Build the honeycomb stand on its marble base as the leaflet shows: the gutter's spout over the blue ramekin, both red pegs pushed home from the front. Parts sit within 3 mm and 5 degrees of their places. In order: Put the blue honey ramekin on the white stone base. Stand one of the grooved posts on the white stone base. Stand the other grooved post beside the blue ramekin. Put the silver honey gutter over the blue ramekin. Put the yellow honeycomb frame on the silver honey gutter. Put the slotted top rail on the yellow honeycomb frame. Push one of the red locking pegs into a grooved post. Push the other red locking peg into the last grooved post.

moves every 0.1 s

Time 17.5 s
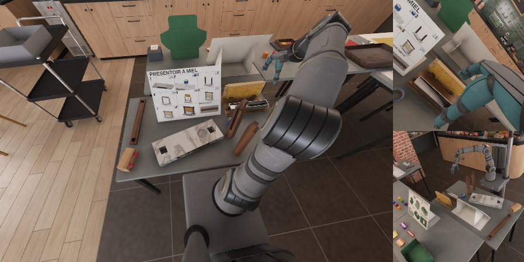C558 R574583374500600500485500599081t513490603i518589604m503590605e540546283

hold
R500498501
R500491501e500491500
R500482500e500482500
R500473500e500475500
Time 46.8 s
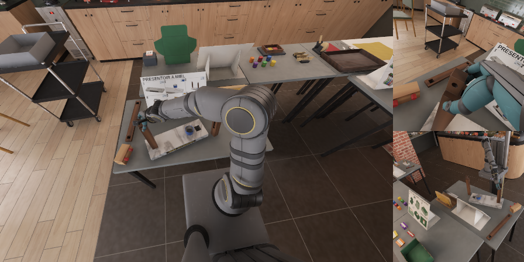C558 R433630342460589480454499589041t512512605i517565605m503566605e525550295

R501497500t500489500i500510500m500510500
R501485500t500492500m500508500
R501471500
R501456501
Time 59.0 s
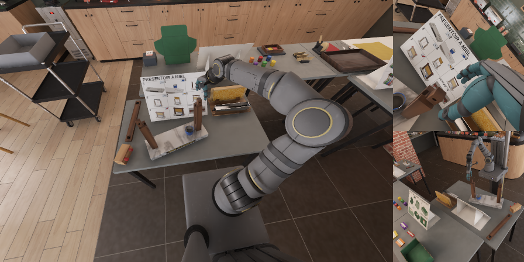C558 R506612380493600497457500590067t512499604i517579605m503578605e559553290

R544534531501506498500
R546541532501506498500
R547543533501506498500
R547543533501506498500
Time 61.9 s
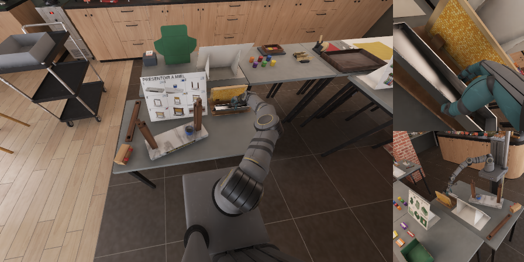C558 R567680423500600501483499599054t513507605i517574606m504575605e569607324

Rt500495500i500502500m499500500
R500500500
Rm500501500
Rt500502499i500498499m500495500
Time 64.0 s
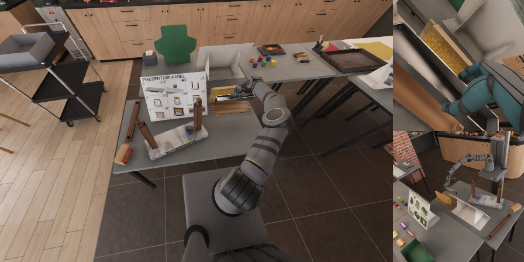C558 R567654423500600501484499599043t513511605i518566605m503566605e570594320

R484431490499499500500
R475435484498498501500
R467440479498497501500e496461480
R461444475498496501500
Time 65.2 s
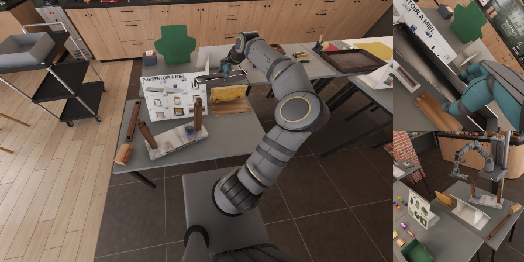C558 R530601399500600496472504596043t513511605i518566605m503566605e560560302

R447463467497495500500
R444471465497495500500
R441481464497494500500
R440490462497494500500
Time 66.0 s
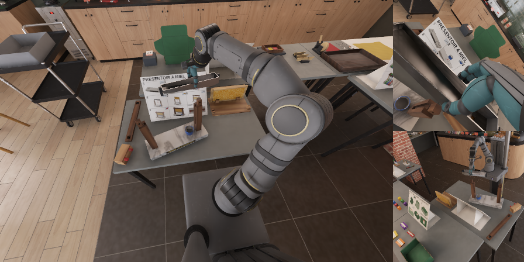C558 R492594374502599490461510592043t513511605i518566605m503566605e547550291

R441516462497494500500
R441516463497494500500
R448522468497495501500
R462534476
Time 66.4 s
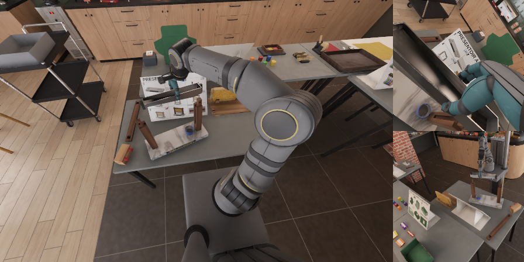C558 R473601363503599487456513589043t513511605i518566605m503566605e540548289

R478541486499498501500
R490541494
R497531498
R500518500
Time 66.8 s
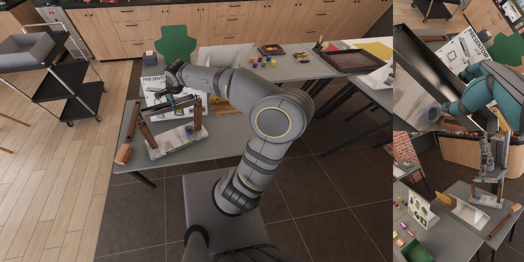C558 R469613360502599486455513588043t513511605i518566605m503566605e538548291

R501507500
hold
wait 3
Ri499488498m501493499
hold
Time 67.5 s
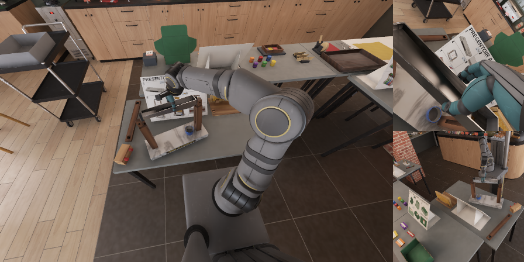C558 R469614360502599486455513588043t513511605i518566605m503566605e538549291

hold
R502500501499500500500
R502502502498500501500
R501508502
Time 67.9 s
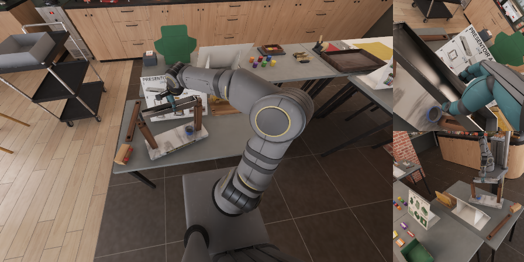C558 R470615360502599486455514588043t513511605i517566605m504567605e539549292

R499514501e504504509
R499516500
R499514499499500501500
R500509500
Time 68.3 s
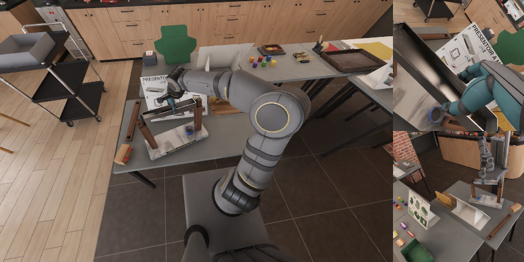C558 R469619360501599484454514588043t513511605i517566605m504567605e539550294

R500505500
R500503502500499500500
R500501503500498500500
R499500504500497500500
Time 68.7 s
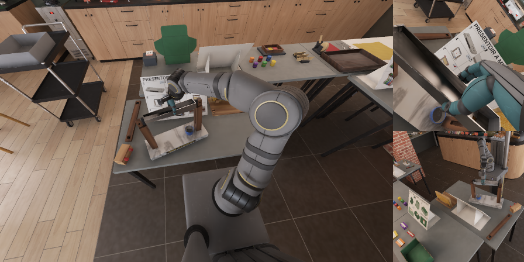C558 R469621360501599484454515587043t513511605i517566605m504567605e540551296

R500500504500497500500
R502501504501498499500
R504502503
R505503501502500498500
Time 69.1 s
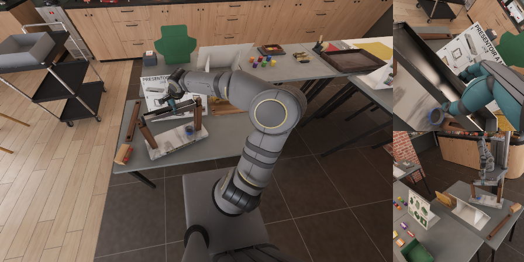C558 R469622361502599485452515586043t513511605i517566605m504566605e540551297

R505503499502502497500
R503502500
hold
R500500502500502500500
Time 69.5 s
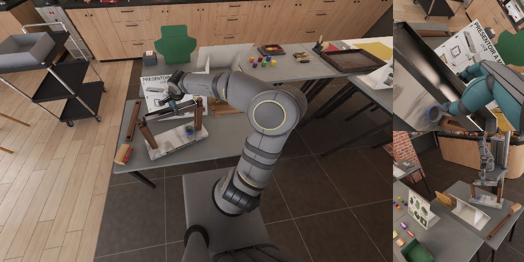C558 R470623361505599486453514587043t513511605i517566605m504566605e539551296

R500500503500503500500
R499500503501503500500
R499500502502503500500
R499501499505501502500
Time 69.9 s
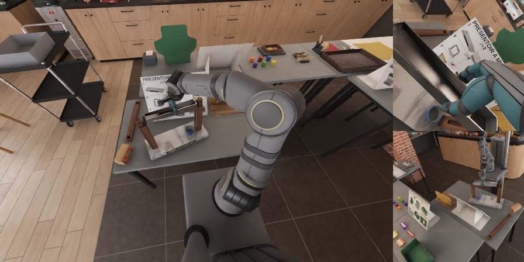C558 R470623362504599487456514589043t513511605i517566605m504567605e538550296

R500502496508500503500
R500501494509499504500
R501501493509498504500
hold
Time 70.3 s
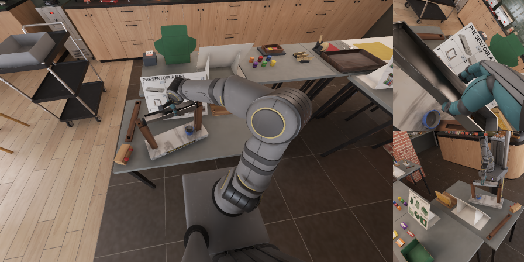C558 R469624361500600496455504589043t513511605i517566605m504567605e536548289

R501500498503499502500
hold
hold
hold
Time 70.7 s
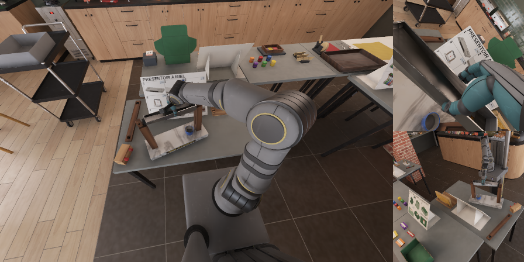C558 R469624360499600499454501589043t513511605i517566605m504567605e536547287

R501509500501500499500
R501520501
R500533501501500499500
R500540501
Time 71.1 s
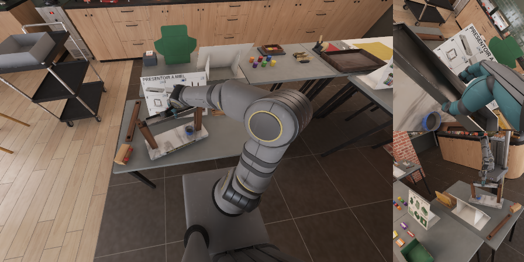C558 R469629360500600500455500589043t513511605i517566605m504567605e535548289

R500547501
R500550500
R500552500e484512526
R500552500e483514527
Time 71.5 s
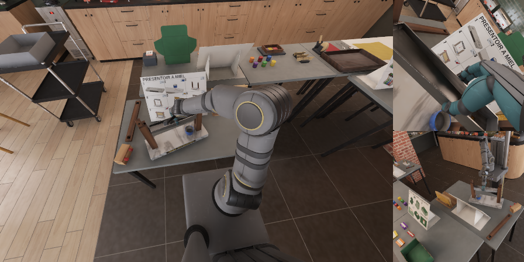C558 R469645361500600500455500589043t513511605i517566605m504566605e531551297

R501548500e485516526
R501542500e489516525
R501532500501500500500
R500523500
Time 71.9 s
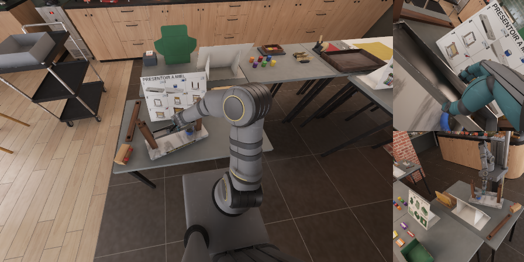C558 R470660360500600499454501589043t513511605i517566605m504566605e527556305

R500513500
hold
hold
hold
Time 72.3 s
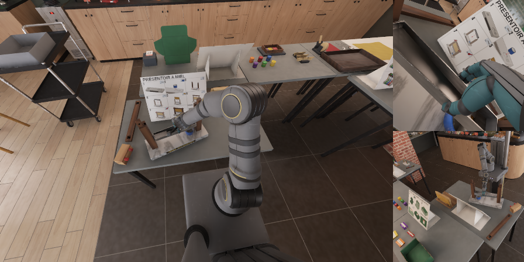C558 R469663360500600500454500589043t513511605i517566605m504567605e526558308

hold
Rt501510499i500494500m500497500
Rt500499500i500499500m500499500
Ri500501500m500501500
Rt500499500i500502500m500502500
Rt500499500i500502500m500503500
Rt500498500i500503500m500503500
Rt500492500i500508500m500508500
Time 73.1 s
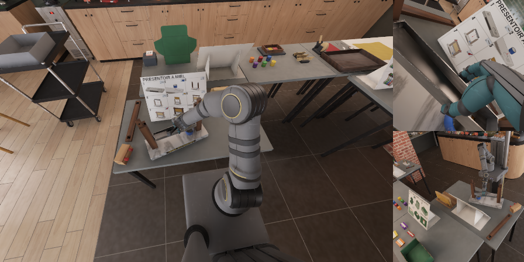C558 R469663360500600500455500589050t513508605i517569605m504570606e526558308

R501497500t500493500
R501485500t500495500
R501472500
R500463500
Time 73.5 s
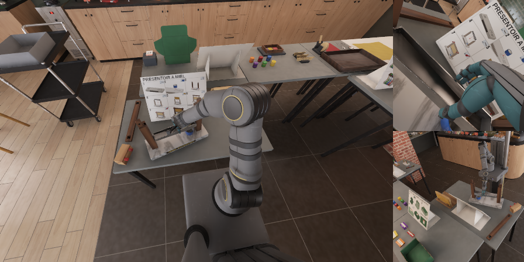C558 R469658360500600500455500589062t513502605i517576605m504576606e526556305

R500462500
R500473500
hold
hold
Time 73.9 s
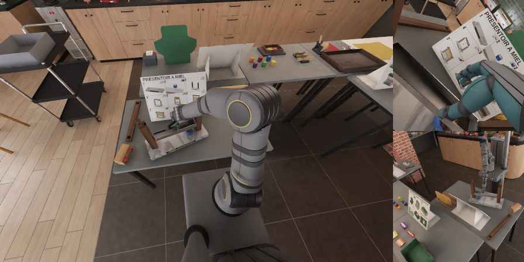C558 R469650360500600500455500589062t513501605i517576605m504576606e528552298

hold
hold
hold
B504500500
B515500500
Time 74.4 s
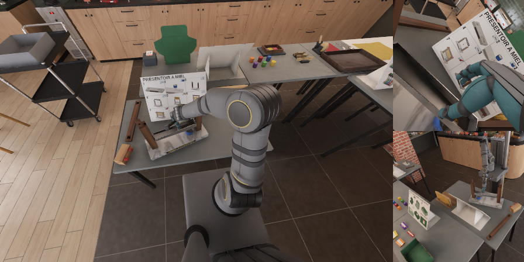C558 R469650360500600500455500589062t513501605i517576605m504576606e528552299

B531499500
B545499500
B554499501
B557499501
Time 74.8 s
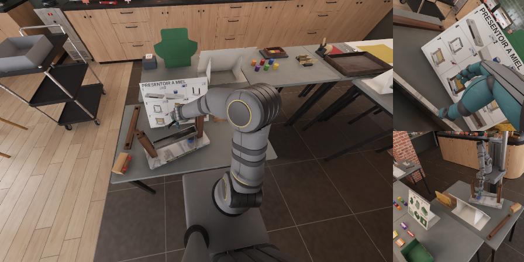C558 R469650361500600500455500589062t513501605i517576605m504576606e528552299

B553499501
R501499500 B544500500
B531500500
B515500500
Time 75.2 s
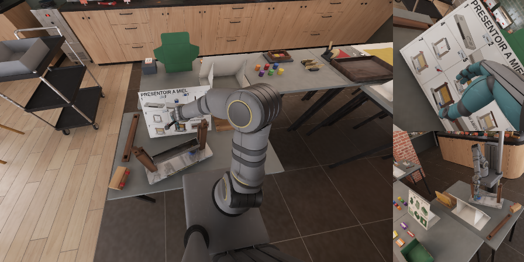C558 R469650360500600500455500589062t513501605i517576605m504576606e528552297

hold
hold
hold
hold
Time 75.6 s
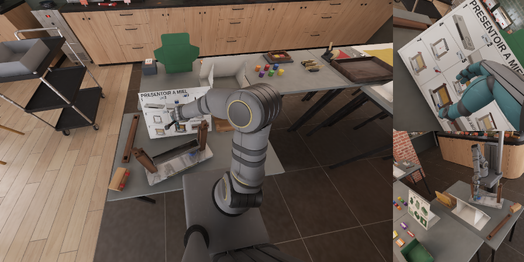C558 R469650360500600500455500589062t513501605i517576605m504576606e528552298

hold
hold
R513494507500501500500t500501500i500498500m500498500
R527488515500502500500t500507500i500495500m500495500
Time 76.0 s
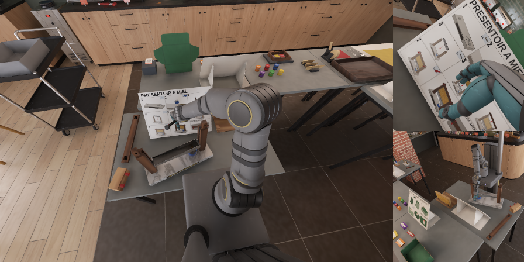C558 R470650361500600500455500589062t513501605i517576605m504576606e528552298

R543481524500504500500t500510500
R552477529500505500500t500504500i500495500m500495500
R557475532500505500500t500503500i500495500m500495500
R560474534500505500500t500499500i500499500m500499500
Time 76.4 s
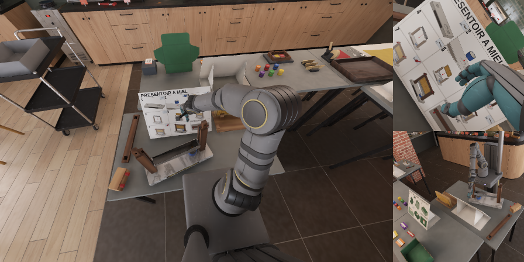C558 R485643369500600500459500591049t513508605i517570605m504570606e536550295

R561475534500505500500t500505500i500497500m500499500e541505499
R562476535500506500500t500501500m500498500
R563479535500506500500t500501500m500498500
R564483536500506500500t500508499i500494499m500495499
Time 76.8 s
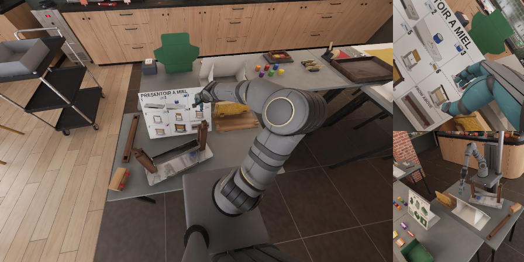C558 R504635381500600500465500594045t513510605i517567605m504568606e549552295

R565490536500506500500t500503500i500498500m500499500
R565495536500506500500t500501500i500501500
R565502536500506500500t500497500
R564507536500506500500
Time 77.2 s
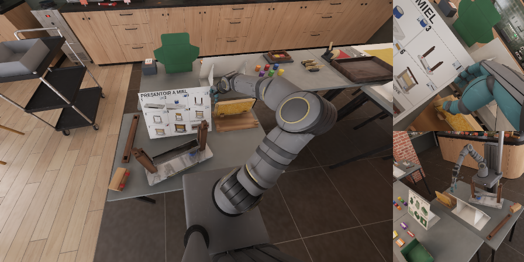C558 R525633393500600500471500596041t513513605i517566605m504567606e560558299

R564512536500506500500e528530519
R563516535500506500500e526533520
R563518535500506500500e524536521
R562519535501506500500e520538521
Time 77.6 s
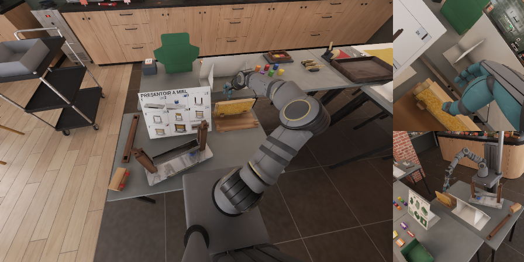C558 R546637404499600500478500597043t513512604i517567605m504567606e568569305

R557525532501506500500e516539522
R550533528501505499500
R534537519501504499500
R520537511
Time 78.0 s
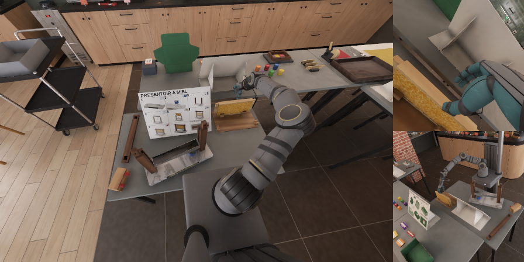C558 R563647414499600500483500599043t513512604i517567605m504567606e573581312

R508526505
hold
R500505501500500500500
hold
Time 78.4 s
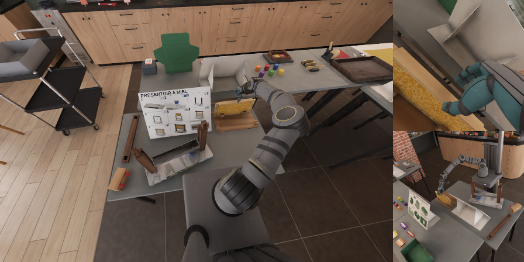C558 R565653415500600500484500599043t513512604i517567605m504567606e573585314

hold
R500499500
R500504499t500501500m500499500
R500514499t500506500i500497500m500498500
R500523499t500503500i500498500m500497500
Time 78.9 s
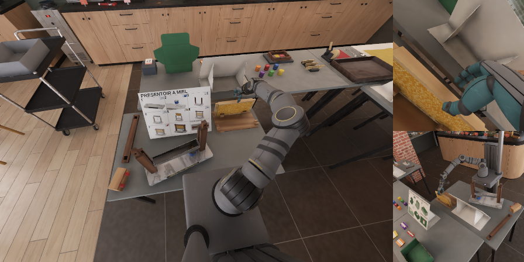C558 R565655415500600500484500599041t513513604i517567605m504566606e573586314

R499527500t500504500i500498500
R499523500t501510498i500493499m500496499
Rt500502500i500499500m500499500
R500506500t500498500
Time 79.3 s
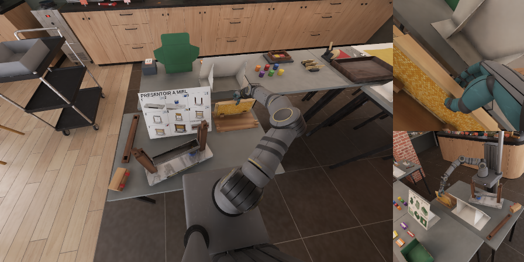C558 R565662415500600500484500599029t513520604i517561605m504563605e574589316

R500502500
Ri500501500
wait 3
R499499500
hold
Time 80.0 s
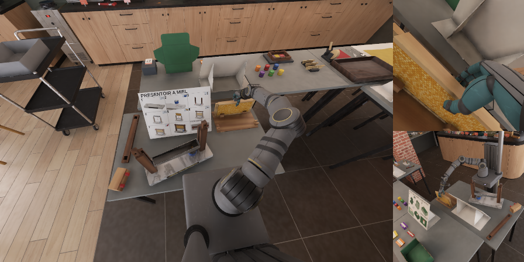C558 R565663415500600500484500599036t513515604i517564605m504563605e574589316

hold
hold
R500501500t500503500i500498500m500497500
Rt500505500i500496500m500495500
Rm500495500
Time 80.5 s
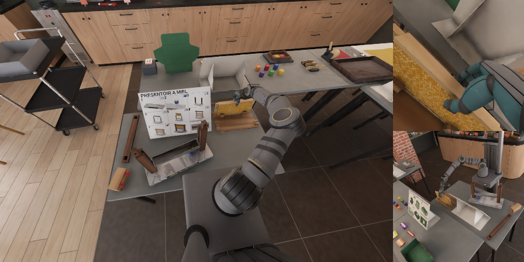C558 R564663415500600500484500599034t513516604i517563605m504562605e573589316

Rt500504500i500496500m500495500
Rt500504500i500496500m500494499
Ri500496500m500494500
Rt500504500i500496500m500495500
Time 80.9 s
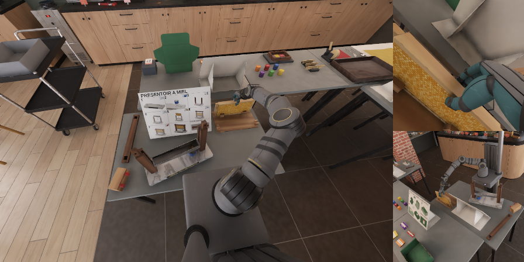C558 R564663415500600500484500599022t513522604i517557605m504555605e573589316

Rt500504500i500496500m500501500
Rt500499500i500496500
Rt499500500i501500500m500499499
Rt500509497i500495498m500493498
Rt502519494i500489496m500491497
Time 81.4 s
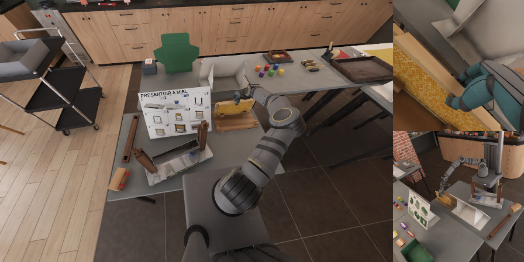C558 R564663415500600500484500599018t513523604i518554605m504554605e573589316

Rt503526490i499484494m500489496
Rt503524491
Ri499486495
R500497499
R500486499
R500473499t502523491
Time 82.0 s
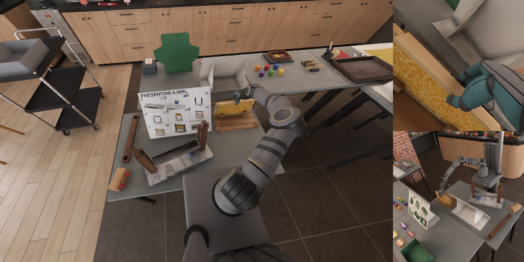C558 R565662414500600500484500599017t513524604i517554605m503554605e574589315

R500459500
R499448500
R500440500e497481491
R500433500
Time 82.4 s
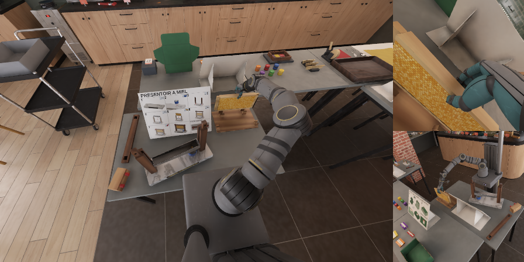C558 R564646415500600500484500599016t513525604i517554605m503554605e573583313

R500430499
R500430499
R499439499
R499451499
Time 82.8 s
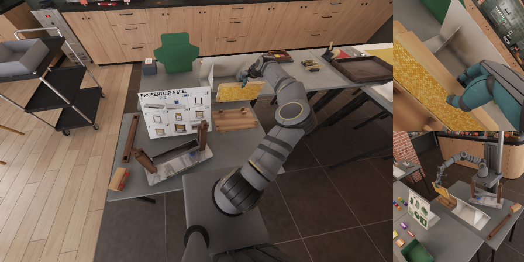C558 R565625415500600500484500599016t513525604i517554605m503554605e570576311

R499468500
hold
hold
R500496499
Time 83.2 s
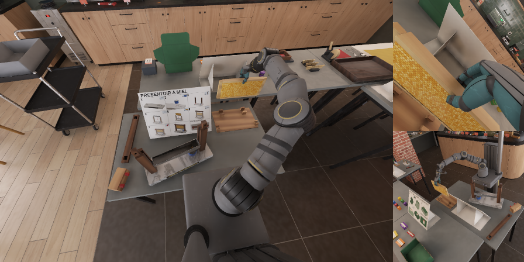C558 R564620415500600500484500599016t513525604i517554605m503554605e569575311

hold
hold
B497501500
B489506500
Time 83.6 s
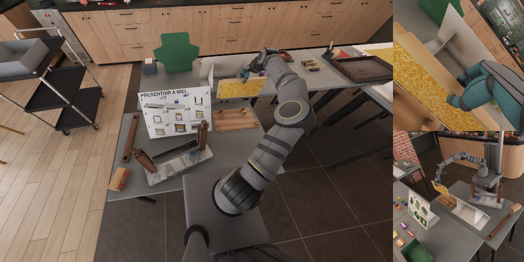C558 R564620415500600500484500599016t513525604i517554605m503554605e569575311

B477512500
B465518500
B455522499
B448526499
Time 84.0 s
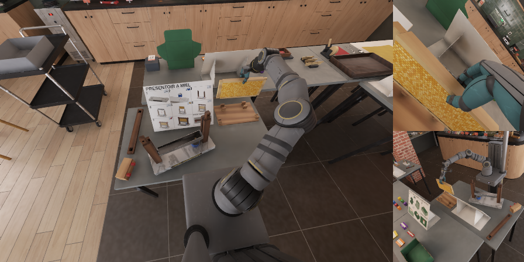C558 R564620414500600500484500599016t513525604i517554605m503554605e570575313

B444528500
B443528500
B445527499
B450525499
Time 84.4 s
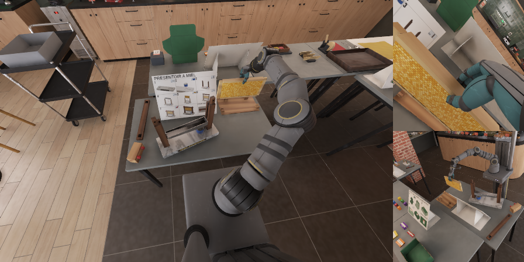C558 R564620415500600500484500599016t513525604i517554605m503554605e570575314

R500498500 B458522500
B468516500
B480510500
Rt501522492m501489495 B491504500
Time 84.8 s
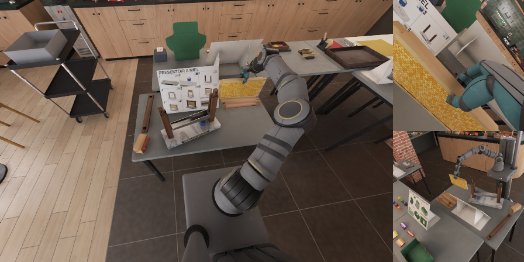C558 R564620415500600501484499599016t513525604i517554605m503554605e569575312

hold
hold
hold
hold
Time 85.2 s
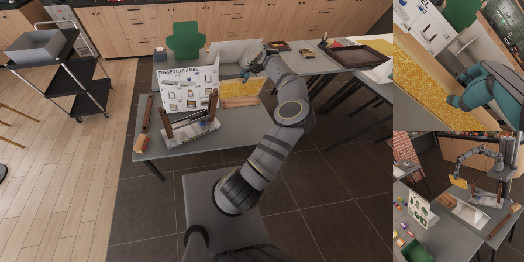C558 R564620415500600500484500599016t512524604i517553605m504554605e569575311

R500481499
R499465499
R494446499
R486437499
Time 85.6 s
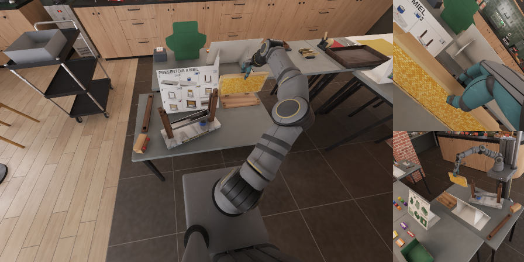C558 R564610415500600500484500599016t512524604i517553605m504554605e567573311

R470437499500499500500
R455445499499498500500
R442458499499497500500
R434470499499497500500
